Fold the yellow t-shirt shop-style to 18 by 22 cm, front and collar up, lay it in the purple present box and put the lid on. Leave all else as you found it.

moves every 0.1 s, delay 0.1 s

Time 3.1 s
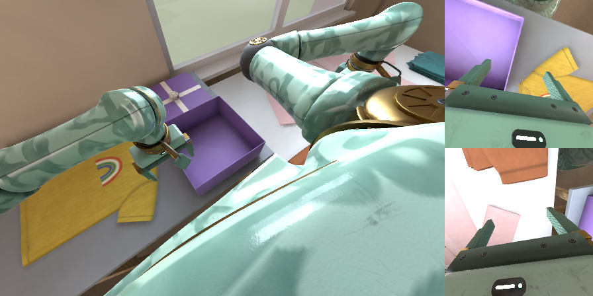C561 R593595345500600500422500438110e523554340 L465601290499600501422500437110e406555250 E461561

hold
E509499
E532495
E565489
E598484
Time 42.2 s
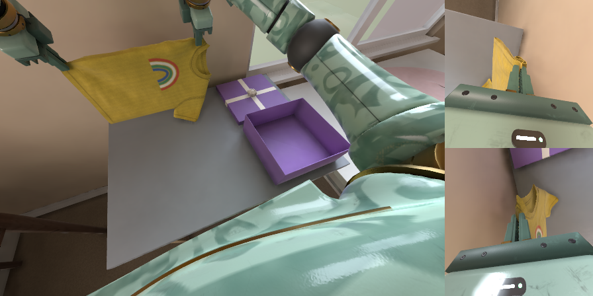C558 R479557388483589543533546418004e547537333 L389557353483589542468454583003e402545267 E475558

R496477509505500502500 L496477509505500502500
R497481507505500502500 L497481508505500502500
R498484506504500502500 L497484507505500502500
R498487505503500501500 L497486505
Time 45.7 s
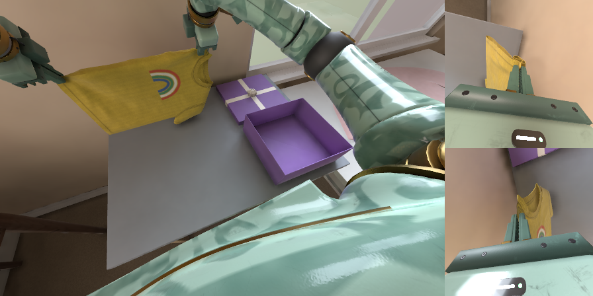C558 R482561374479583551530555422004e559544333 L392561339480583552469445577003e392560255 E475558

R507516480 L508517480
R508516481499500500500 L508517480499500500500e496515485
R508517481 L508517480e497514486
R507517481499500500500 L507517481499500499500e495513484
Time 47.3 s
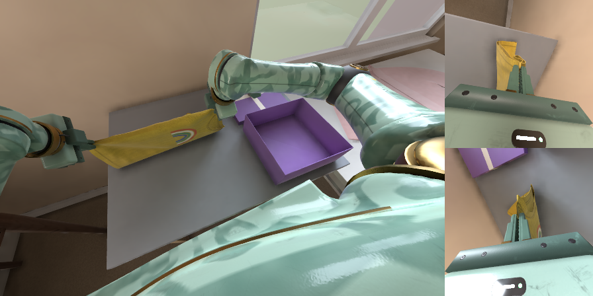C558 R495592342480586547531551420004e576558328 L405592307481586548468449580003e386581224 E475558

R507519481 L507518482499500499500e503510481
R508518482499500500500 L507518482
R508518483 L508518482499500500500
R507517484499500499500 L507517483
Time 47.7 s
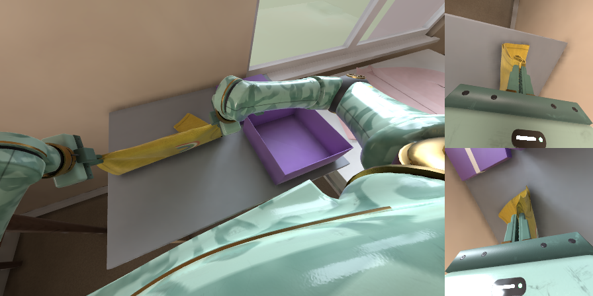C558 R498600334481587546532550419004e579562325 L408600299482587547468450580003e387585216 E475558

R506516485 L506516485499500500500
R504514487 L505513488
R504510490 L504510490499500500500
R503507493 L503507493
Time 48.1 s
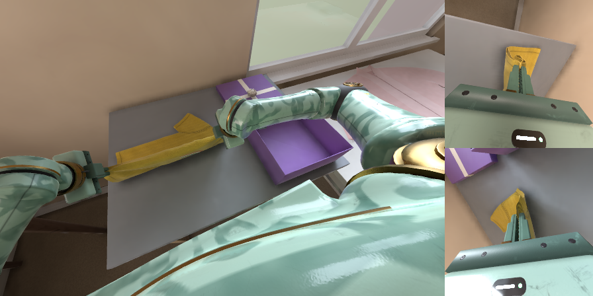C558 R500608328482587545532549419004e580566323 L411607293482587545468451581003e388587209 E475558

R502504496 L502504495
R501502498
L500500499
hold
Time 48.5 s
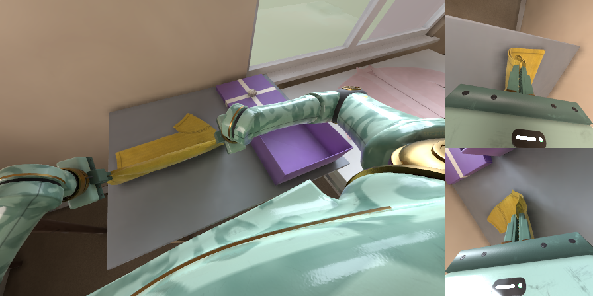C558 R501610325482587545532549419004e581568322 L412610290482588545468452581003e388588207 E475558

hold
R502503497 L501503497
R503507493499500500500 L503507494
R505511489 L505511490
R506514487 L505514487500500499500
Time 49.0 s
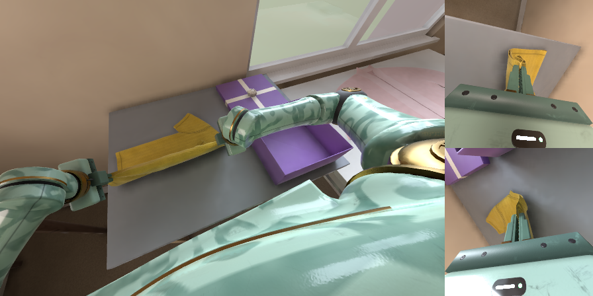C558 R502611324482588544532548418004e581568322 L412611289482588545468452581003e389588205 E475558

R507516486500500499500 L506516485e505505482
R507516486499501499500 L506516485499500500500
R507516486 L506516486
R507517486499500500500 L506517486499500500500
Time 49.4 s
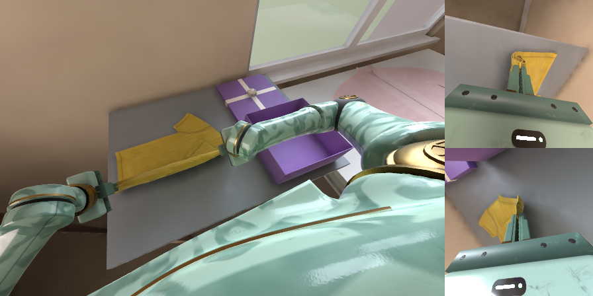C558 R505618318483588544532547418004e583572319 L415618283483588544467453582003e390590198 E475558

R506517486 L507517486
R506517486499500499500 L507517486499500499500
R507516485 L506517485
R507514485499500499500 L506515485498500500500
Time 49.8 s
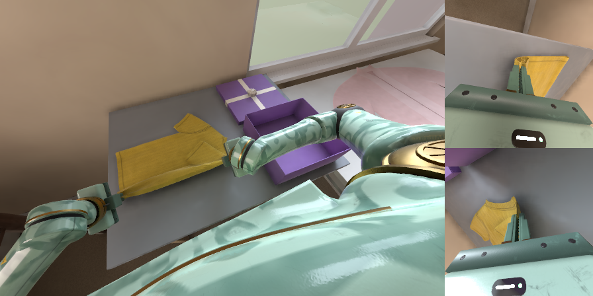C558 R507626312483589542532546417004e584577316 L417625277483589543467454582003e392590192 E475558

R506510487498500499500 L506510487498500500500
R505506490 L505505490499500499500
R503502494 L503502494499500499500
hold
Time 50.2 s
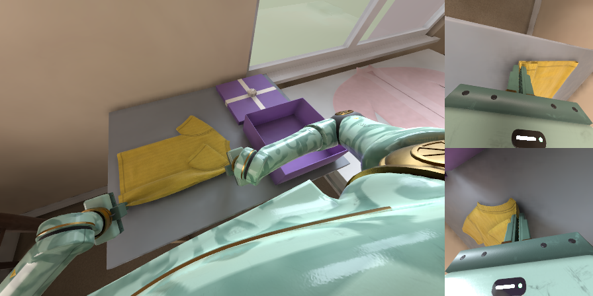C558 R510630307484590541533544416004e585579313 L420630272484590541467456583003e392590187 E475558

hold
L500500500
R500500500
hold
hold
R500500500
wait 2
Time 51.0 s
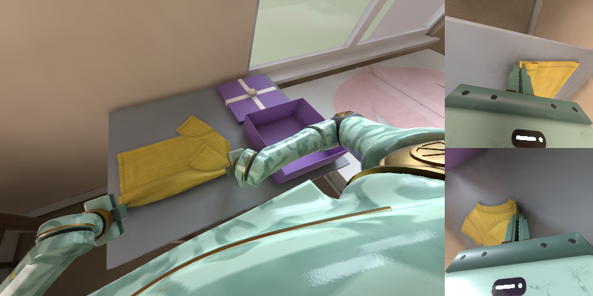C558 R510630306484590541533544416004e586580313 L420630271484590541467456584003e392590187 E475558

hold
R501500500
hold
R501499499500500500524 L501499499500500500525
R501497497 L502497497
R501496496 L502497496
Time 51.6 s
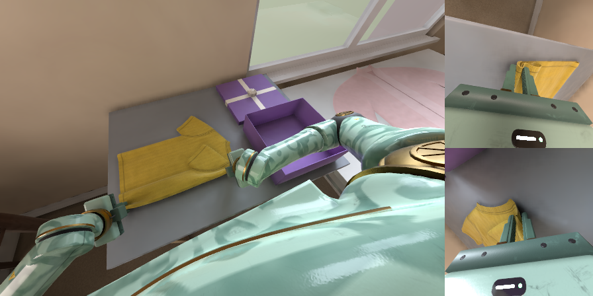C558 R510630306484590541533543416027e586580313 L420630271484590541467456584028e393590187 E475558

hold
L500499499
hold
R501500500
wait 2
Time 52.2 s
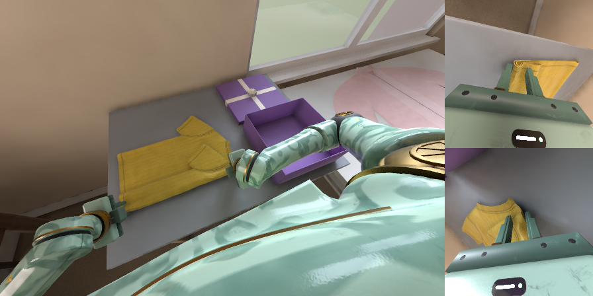C558 R511630305484590541533544416028e586580313 L421630270484590541467456584028e392589186 E475558

hold
R500495499498500500512 L500496499499500500512
R500490499496499499500 L501490497497500499500
R500483499494499498500 L502482497495500498500
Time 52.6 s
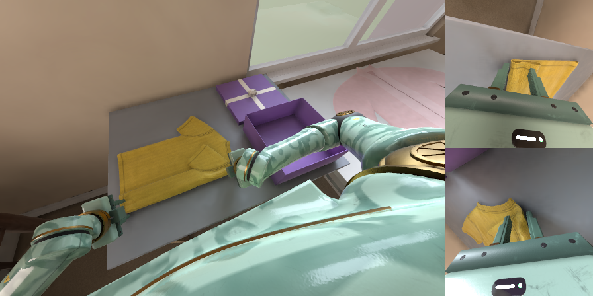C558 R511628305484591539533542415040e586579313 L421628270484590540466457584040e392589187 E475558

R500477499492500497500 L502477497493500498500
R500477499490500496500 L501477498492500497500
R498479502490500496500 L500480501491500497500
R492482513492500497500 L498484510492500497500
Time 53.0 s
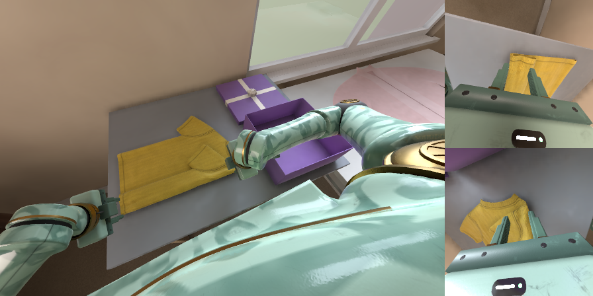C558 R511619305489596527536529411040e584574318 L421619269488595530465467588040e389588193 E475558

R486486525494500498500 L497487520493500497500e495496536
R481489536495500498500 L496489529493500497500e498496540
R478491543495500498500 L495491534494500498500e500494542
R476493546495500499500 L495493536494500498500e502494540
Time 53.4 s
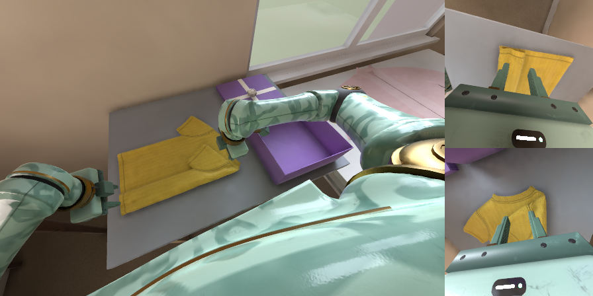C558 R504614317493598518537520409040e580567323 L420614279492598520464479591040e387586209 E475558

R476496545496500499500 L494496535494500498500e504495537
R478498541496500499500 L495498533496500498500
R480500538496500499500 L495500530497500498500
R481502537497500499500e474503503 L495501528497500498500
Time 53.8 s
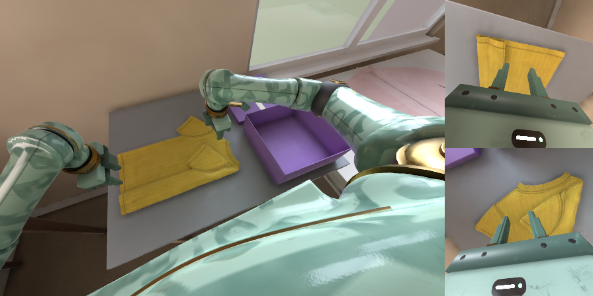C558 R494613336495599510537511408040e570565326 L417613294495599512463487592040e389584225 E475558

R481504537498500499500e472504502 L495503528497500499500
R481506537498500499500e469502501 L495505529497500499500
R481507537498500499500 L495506529497500499500
R481508536498500499500 L494508528497500499500
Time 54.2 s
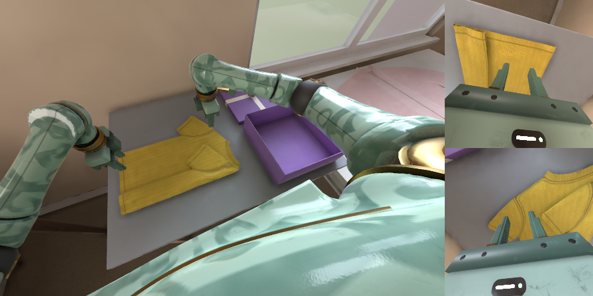C558 R485614352497600505537506407040e558566327 L415614306498600506463494593040e393583237 E475558

R482510535498500499500 L494510527498500499500e520503523
R485510530498500498500 L495510524498500499500e519503520
R488509524 L496509519e516501516
R491507517500500499500 L497506513500500500500
